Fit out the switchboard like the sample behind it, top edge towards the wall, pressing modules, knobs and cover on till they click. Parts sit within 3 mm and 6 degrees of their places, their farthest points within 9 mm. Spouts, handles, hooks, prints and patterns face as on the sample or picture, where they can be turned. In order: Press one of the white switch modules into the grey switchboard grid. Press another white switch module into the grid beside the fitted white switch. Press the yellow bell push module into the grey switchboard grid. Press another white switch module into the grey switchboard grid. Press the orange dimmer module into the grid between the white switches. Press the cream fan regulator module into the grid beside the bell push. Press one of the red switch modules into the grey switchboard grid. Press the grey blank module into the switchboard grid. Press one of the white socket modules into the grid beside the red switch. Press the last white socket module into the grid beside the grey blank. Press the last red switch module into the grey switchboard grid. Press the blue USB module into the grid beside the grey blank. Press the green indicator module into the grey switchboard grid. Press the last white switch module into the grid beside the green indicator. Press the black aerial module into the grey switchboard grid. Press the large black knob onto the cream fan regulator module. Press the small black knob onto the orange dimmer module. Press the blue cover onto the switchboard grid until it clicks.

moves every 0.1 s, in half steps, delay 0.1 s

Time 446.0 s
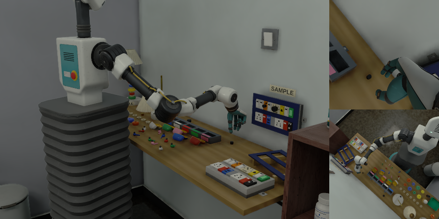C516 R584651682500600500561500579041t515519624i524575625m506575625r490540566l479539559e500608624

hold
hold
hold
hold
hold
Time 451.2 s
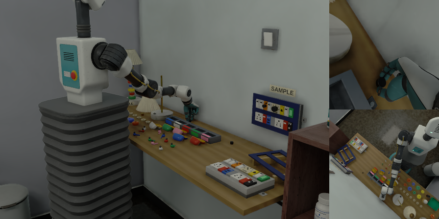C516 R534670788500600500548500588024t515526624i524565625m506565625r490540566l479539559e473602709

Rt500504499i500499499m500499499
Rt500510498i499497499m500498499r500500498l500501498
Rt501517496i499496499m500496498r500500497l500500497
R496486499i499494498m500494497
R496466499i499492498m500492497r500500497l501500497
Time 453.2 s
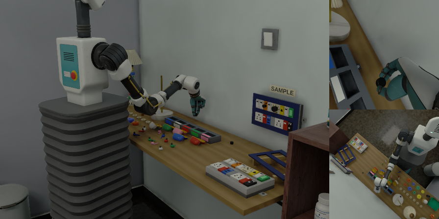C516 R541652760500600500541500591020t516529624i524563626m506563625r490542556l478541551e473620688

B500498498
B498492494
B496484488
B494475481
B492468475
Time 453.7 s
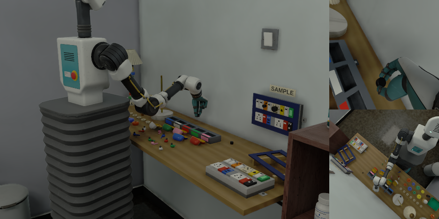C516 R545652753500600500543500590020t516529624i524563626m506563625r490542556l478541551e475620684

B491462471
B490457467
B489454465
B488455465
B488456466
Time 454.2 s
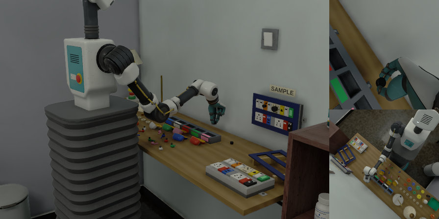C516 R566652717500600500553500585020t516529624i524563626m506563625r490542556l478541551e487620659

B489458467
B491462471
B493469476
B494476481
B496484487
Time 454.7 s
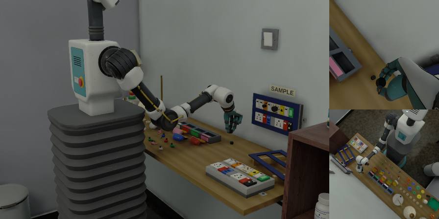C516 R580652681500600500562500579020t516529624i524563626m506563625r490542556l478541551e496620632

B498492494
hold
hold
hold
hold
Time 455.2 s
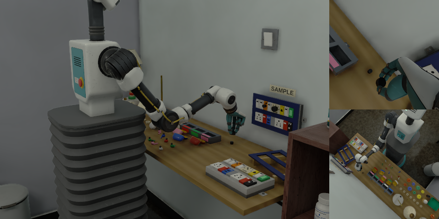C516 R582652677500600500563500578020t516529624i524563626m506563625r490542556l478541551e497620626

hold
hold
hold
hold
R496496480500498500500
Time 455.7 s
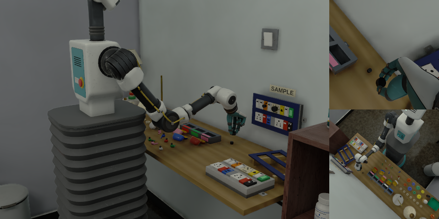C516 R582652676500600500563500577020t516529624i524563626m506563625r490542556l478541551e497620625

R497496453500496500500
R498498421500494500500
R498496401500494500500
R497496390500494500500
R497496390500492500500
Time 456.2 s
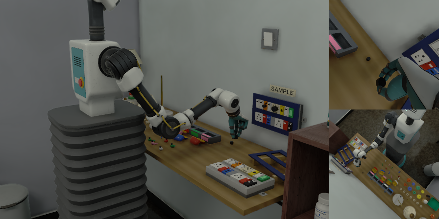C516 R582652659500600500560500580020t516529624i524563626m506563625r490542556l478541551e498624613

R497498392500492500500
R497496390500492500500
R497496390500492500500
R497496390500492500500
R497498392500492500500
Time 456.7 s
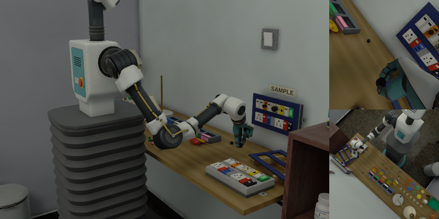C516 R582652631501600500554500584020t516529624i524563626m506563625r490542556l478541551e500624582

R497496392500492500500
R497496392500492500500
R497496392501492502500
R497500399501494502500
R497504407500494500500
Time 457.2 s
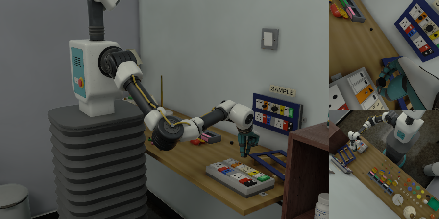C516 R581652604500600500548500588020t516529624i524563626m506563625r490542556l478541551e500609550

R499512425
R499518446500496500500
R498512473
R498504492
hold
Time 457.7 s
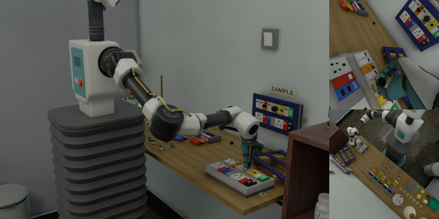C516 R581655589500600501545499589020t516529624i524563626m506563625r490542556l478541551e499595536

hold
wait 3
R501498502
hold
hold
hold
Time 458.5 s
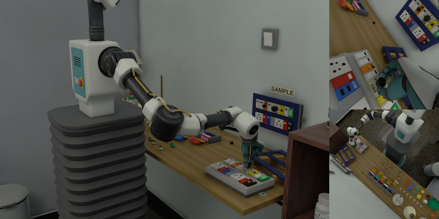C516 R582655589500600500545500589020t516529624i524563626m506563625r490542556l478541551e499595537

R498498501
R498500499
R499502496
R499504498
R500508500
R499508502
R498504501
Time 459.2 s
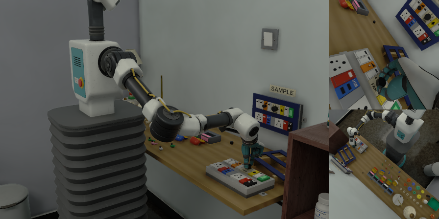C516 R582657588500600500545500589020t516529624i524563626m506563625r490542556l478541551e499596537

hold
hold
Rt500513496m500494498r500501499
Rt500506499i499496499m500497499r500501500
Rt500499500i500501500m500501500r500499500
